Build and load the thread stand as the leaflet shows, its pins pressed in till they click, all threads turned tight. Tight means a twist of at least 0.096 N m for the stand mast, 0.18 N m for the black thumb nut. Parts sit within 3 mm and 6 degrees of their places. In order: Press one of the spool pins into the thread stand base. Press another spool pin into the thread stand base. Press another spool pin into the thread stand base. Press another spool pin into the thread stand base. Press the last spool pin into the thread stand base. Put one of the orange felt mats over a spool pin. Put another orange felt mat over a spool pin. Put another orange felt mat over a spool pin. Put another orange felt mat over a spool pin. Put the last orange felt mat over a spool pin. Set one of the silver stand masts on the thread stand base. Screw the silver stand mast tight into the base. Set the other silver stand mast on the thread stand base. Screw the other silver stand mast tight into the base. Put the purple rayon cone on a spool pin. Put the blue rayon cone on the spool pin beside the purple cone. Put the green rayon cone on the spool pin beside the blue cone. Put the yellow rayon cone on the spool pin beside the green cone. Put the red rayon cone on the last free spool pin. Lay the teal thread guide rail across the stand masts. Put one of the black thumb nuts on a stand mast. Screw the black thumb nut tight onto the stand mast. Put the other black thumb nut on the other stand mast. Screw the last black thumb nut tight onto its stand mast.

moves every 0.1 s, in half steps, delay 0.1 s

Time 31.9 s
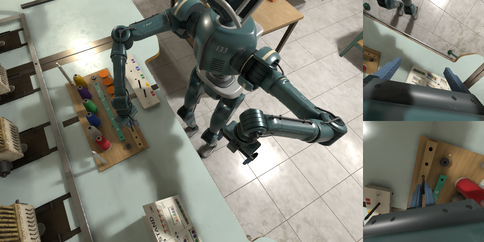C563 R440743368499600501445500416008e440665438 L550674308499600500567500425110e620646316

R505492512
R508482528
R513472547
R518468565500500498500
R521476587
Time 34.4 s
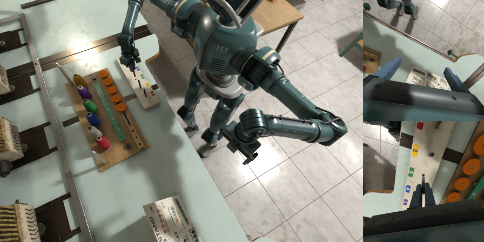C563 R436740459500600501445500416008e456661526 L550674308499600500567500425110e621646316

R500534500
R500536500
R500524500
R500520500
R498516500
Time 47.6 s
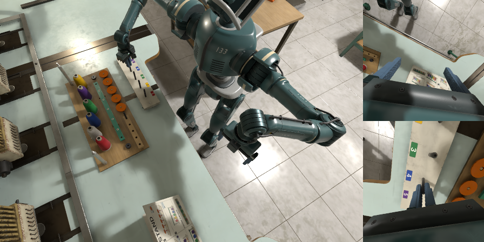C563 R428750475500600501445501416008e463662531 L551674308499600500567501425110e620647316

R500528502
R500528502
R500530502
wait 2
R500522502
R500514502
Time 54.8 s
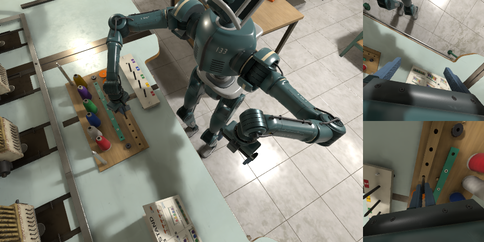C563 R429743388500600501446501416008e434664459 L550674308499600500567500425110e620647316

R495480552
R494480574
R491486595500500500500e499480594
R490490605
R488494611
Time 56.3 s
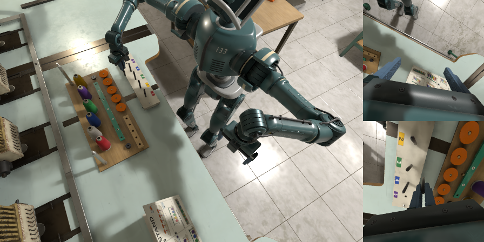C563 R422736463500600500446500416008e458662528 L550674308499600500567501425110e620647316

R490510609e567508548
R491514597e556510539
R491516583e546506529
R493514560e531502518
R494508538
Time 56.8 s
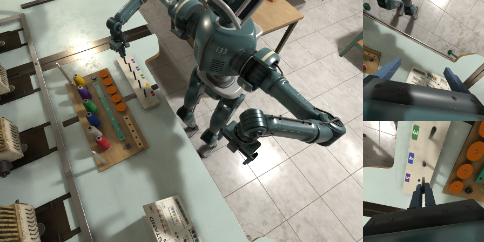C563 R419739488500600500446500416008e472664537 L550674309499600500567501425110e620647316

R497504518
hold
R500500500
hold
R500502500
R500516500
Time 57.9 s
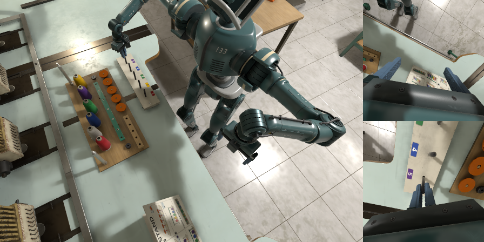C563 R419747492500600501446500416008e470663536 L550674308499600500567500425110e620647316

R500510500
hold
hold
hold
R500508500
R500516500
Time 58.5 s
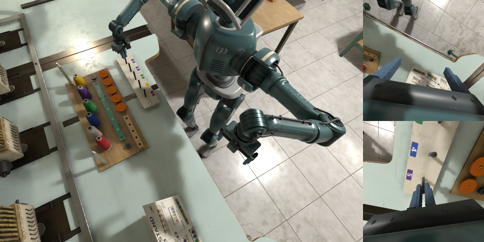C563 R419749492500600500446500416008e470663536 L550674308499600500567501425110e620647316

R500522502
R500522502
R500524502
R500528502
hold
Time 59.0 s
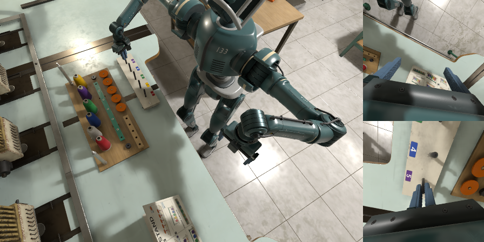C563 R419751491500600501446500416008e468663535 L551674308499600500567501425110e620647316

hold
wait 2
R500522502
R500514502
R500506502
R500498502
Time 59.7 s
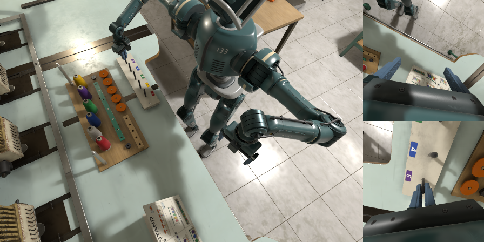C563 R419751491500600501446500416008e468663535 L551674308499600500567501425110e620647316

hold
hold
hold
R500496502502500500513
hold
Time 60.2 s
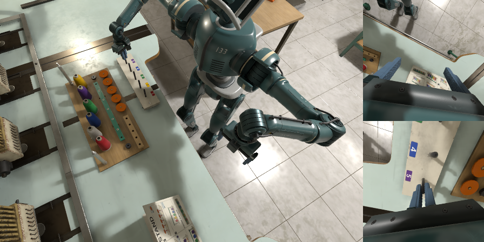C563 R419750492500600501446500416012e469663536 L550673308499600500567500425110e620647316

R500498500
hold
R500498498
R500484500e510506505
R500468498500500500540e515506509
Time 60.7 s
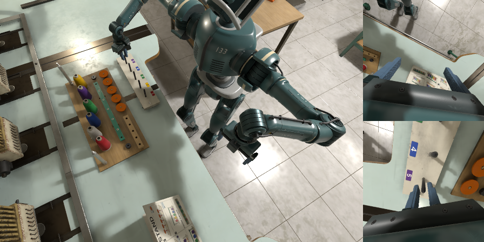C563 R419749492500600501446501416021e469663536 L550674308499600500567500425110e620647316

R501444490500500500540e517506509
R500432472500500500540
R498444438500500500540
R501470406500500500540
R500492386500500500540
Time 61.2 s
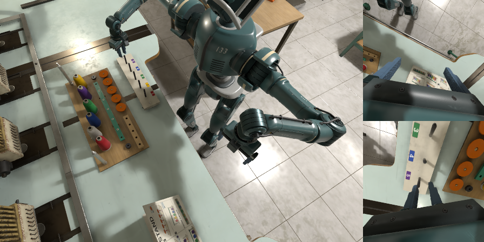C563 R419736480499600501446500416036e466663534 L550674309499600500567500425110e620647316

R499508384500500500539
R499518384
R500524386
R500532388
R500536388
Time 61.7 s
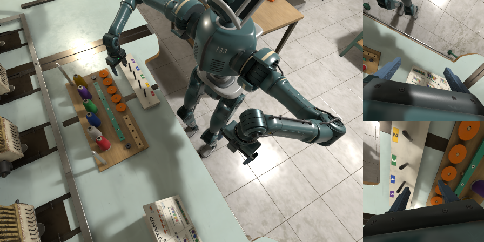C563 R419741450499600501445501416075e447661514 L550674308499600500567500425110e620647316

R500538388
R500538390e448506393
R500540390
R498538392
R500536402
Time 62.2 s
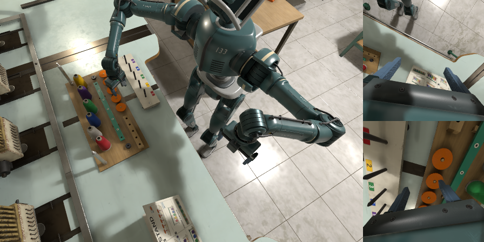C563 R418751422499600501446501416075e435664487 L550674308499600500567501425110e620647316

R501530416
R500522436
R500514458
R499506480
hold
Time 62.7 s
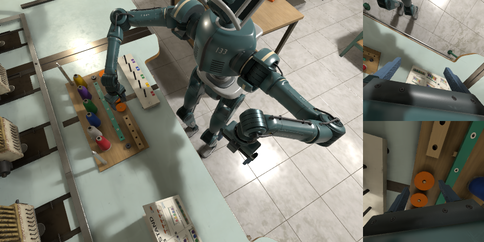C563 R419756407499600501446501416075e433668472 L550674308499600500567500425110e620647316

hold
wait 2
R498516500
R498532500500500498500
R498540502
R500534500
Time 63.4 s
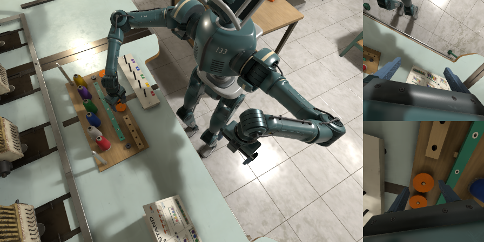C563 R418760407500600501446501416075e433671471 L550674308499600500567500425110e620647316

R500520500
hold
hold
R500500500500500500497
hold
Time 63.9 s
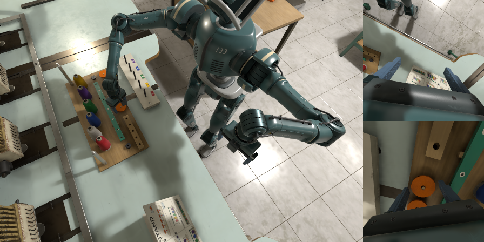C563 R418764407500600501446501416075e434672470 L550674308499600500567500425110e620647316

R500500500500500500497
hold
R500500500500500500497
hold
R500500500500500500497
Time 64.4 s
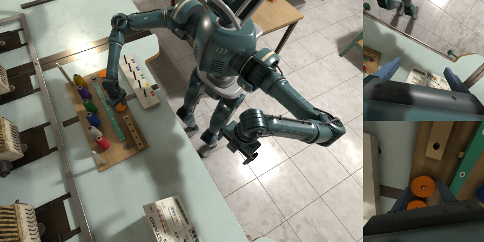C563 R418764407500600501446501416066e434672470 L550674308499600500567501425110e620647316

hold
R500500500500500500497
hold
R500500500500500500497
hold
R500498500
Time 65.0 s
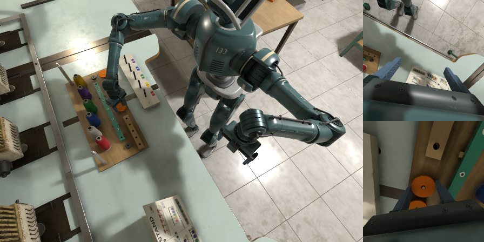C563 R418764407500600501446501416059e434672470 L550674308499600500567500425110e620647316

R500488500
R500478500
R500474500
R500476500
R500484500
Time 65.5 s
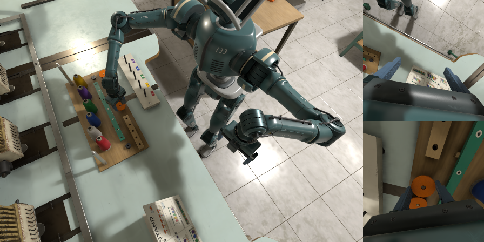C563 R418759407500600501446501416059e433670471 L550674308499600500567500425110e620647316

hold
hold
hold
R510490505
R523480513
R539464520
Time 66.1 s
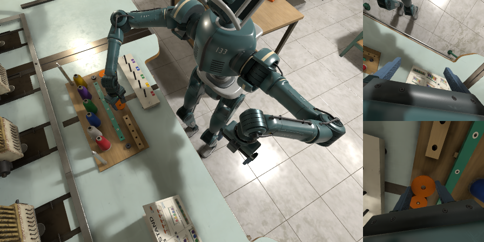C563 R420757408500600501446501416059e433668474 L550674308499600500567500425110e620647316

R554450527e503470544
R566438534e505464554
R574434538e507466556
R580436541e509474556
R580442541e513480551
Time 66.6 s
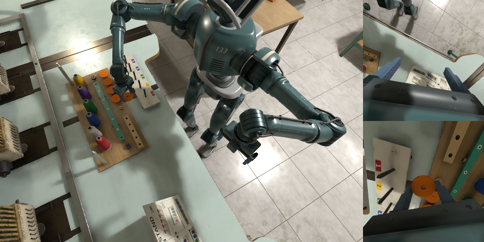C563 R435743416500600500446500416059e435661487 L550674308499600500567500425110e620647316

R578468540e510490543
R570496536e510500529
R554514527e503508516
R535514518e502508508
R517510509e500502502
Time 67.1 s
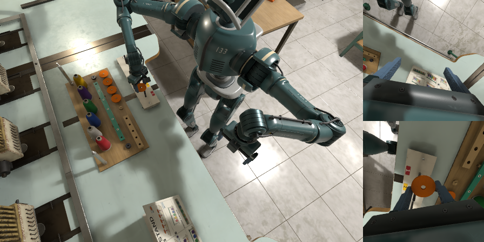C563 R453738425500600500446500416059e436660494 L550674308499600500567501425110e620647316

R504504504
hold
hold
R502514498
R502526496
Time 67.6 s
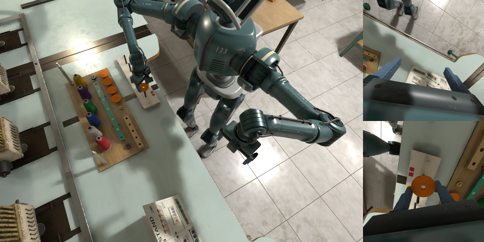C563 R454740426500600500446500416059e436661494 L550674308499600500567500425110e620647316

R502534498
R500536500500500502500
R500548500
R500558500
R500564500
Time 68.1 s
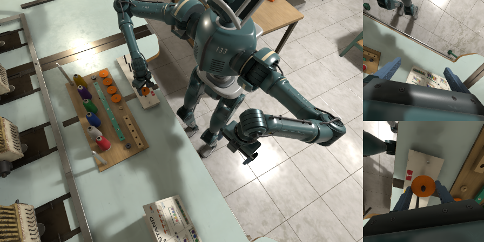C563 R454751425499600501446500416059e435665490 L550674308499600500567500425110e620647316

R500562500
R500548500
R500530500
R500514500
hold
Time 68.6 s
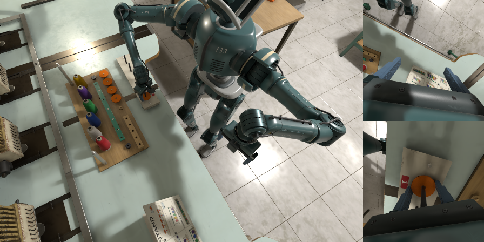C563 R454762425499600501446500416059e435670487 L550674308499600500567500425110e620647316

hold
R500500500500500500513
hold
hold
hold
R500492500
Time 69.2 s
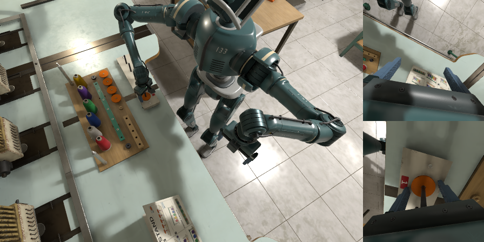C563 R454762425499600501446500416072e435670487 L550674308499600500567500425110e620647316

R500476500e498482506
R500452500
R500430500
R498408500
R494394500
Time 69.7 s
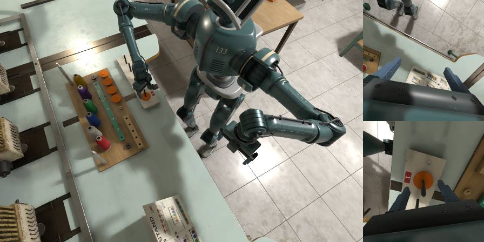C563 R454748425499600501446500416072e436664491 L550674308499600500567501425110e620647316

R470416498500500500503
R432464496
R400512496
R392540496e495504488
R395554494
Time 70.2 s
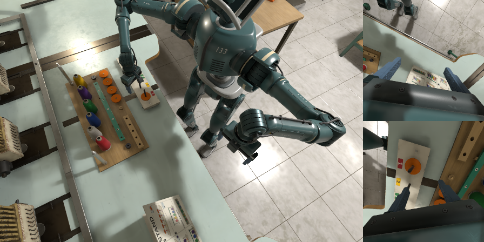C563 R439740425500600501445500416075e437660495 L550674308499600500567500425110e620647316

R397558494
R406556495
R414548495
R432538496
R452528497
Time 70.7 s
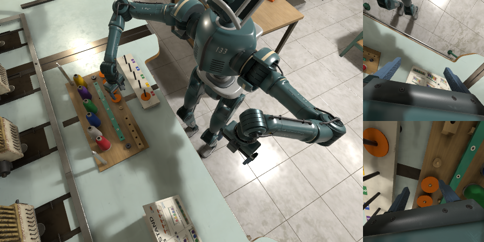C563 R413754423500600501446501416075e435665486 L550674308499600500567500425110e620647316

R472516500
R488506499
hold
hold
hold
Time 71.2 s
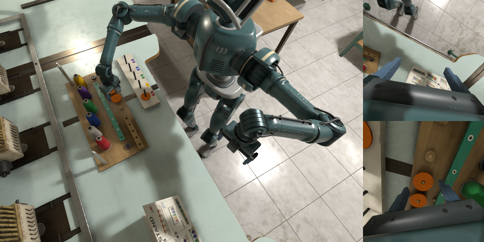C563 R410756423499600501446500416075e434667484 L550674308499600500567501425110e620647316

R500516502
R500532502
R500540502
R500534500
R500520500
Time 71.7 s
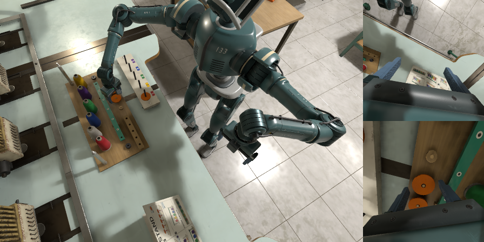C563 R409763423499600501446501416075e434670482 L550674308499600500567500425110e620647316

hold
hold
R500500500500500500497
R500500500500500500496
R500500500500500500497
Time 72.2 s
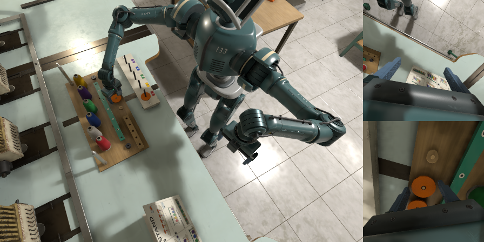C563 R410764423499600501446500416071e434670482 L550674308499600500567500425110e620647316

hold
R500500500500500500497
hold
R500500500500500500497
hold
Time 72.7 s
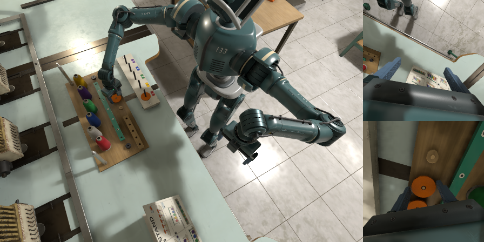C563 R410764423499600501446500416063e434670482 L550674308499600500567500425110e620647316

R500500500500500500497
hold
R500500500500500500497
hold
R500498500
R500488500
R500478500
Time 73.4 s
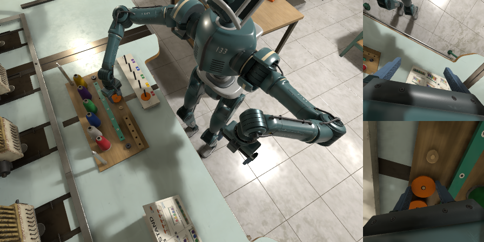C563 R410764423499600501446501416059e434670482 L550674308499600500567500425110e620647316

R500474500
R500476500
R500484500
R500494500
hold
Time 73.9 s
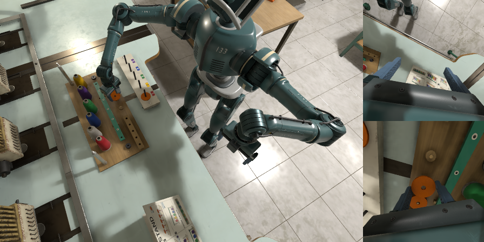C563 R410758423499600501446500416059e434668484 L550674308499600500567500425110e620647316

hold
R510490505e500490508
R523478513e503480524
R539464522
R554452529500500498500
